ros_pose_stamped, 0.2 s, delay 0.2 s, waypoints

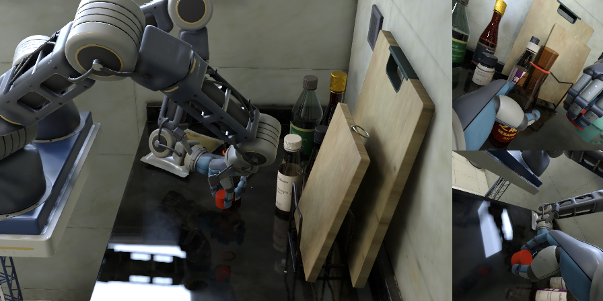R 620 -91 113, 0 0 -100, -52 85 0, 26, tips 13 18 105, 18 56 106, 3 57 105, -10 51 102. L 641 -10 78, 31 -93 -20, -95 -31 -2, 13, tips 12 -26 102, 17 -55 103, 4 -48 104, -10 -55 101. Camera 654 -1010 807, -2 84 -54, 100 3 1
right_pose: {position: {x: 0.6203, y: -0.0907, z: 0.1131}, orientation: {x: -0.272, y: 0.962, z: -0.002, w: 0.001}}
right_gripper: {position: 0.0258}
right_thumb: {thumb_x: 0.0126, thumb_y: 0.0185, thumb_z: 0.1047}
right_index: {index_x: 0.0181, index_y: 0.0564, index_z: 0.1056}
right_middle: {middle_x: 0.0030, middle_y: 0.0573, middle_z: 0.1052}
right_ring: {ring_x: -0.0102, ring_y: 0.0507, ring_z: 0.1025}
left_pose: {position: {x: 0.6414, y: -0.0099, z: 0.0784}, orientation: {x: 0.625, y: -0.461, z: 0.515, w: 0.364}}
left_gripper: {position: 0.0126}
left_thumb: {thumb_x: 0.0119, thumb_y: -0.0261, thumb_z: 0.1022}
left_index: {index_x: 0.0171, index_y: -0.0548, index_z: 0.1029}
left_middle: {middle_x: 0.0038, middle_y: -0.0477, middle_z: 0.1037}
left_ring: {ring_x: -0.0101, ring_y: -0.0546, ring_z: 0.1012}

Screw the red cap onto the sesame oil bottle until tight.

right_pose: {position: {x: 0.6200, y: -0.0809, z: 0.1531}, orientation: {x: -0.407, y: 0.913, z: -0.002, w: 0.002}}
right_gripper: {position: 0.0116}
right_thumb: {thumb_x: 0.0137, thumb_y: 0.0334, thumb_z: 0.1016}
right_index: {index_x: 0.0174, index_y: 0.0472, index_z: 0.1029}
right_middle: {middle_x: 0.0034, middle_y: 0.0546, middle_z: 0.1050}
right_ring: {ring_x: -0.0102, ring_y: 0.0506, ring_z: 0.1025}
left_pose: {position: {x: 0.6395, y: -0.0141, z: 0.0744}, orientation: {x: 0.624, y: -0.462, z: 0.514, w: 0.364}}
left_gripper: {position: 0.0000}
left_thumb: {thumb_x: 0.0141, thumb_y: -0.0533, thumb_z: 0.0904}
left_index: {index_x: 0.0169, index_y: -0.0462, index_z: 0.1011}
left_middle: {middle_x: 0.0041, middle_y: -0.0397, middle_z: 0.1004}
left_ring: {ring_x: -0.0102, ring_y: -0.0490, ring_z: 0.0997}
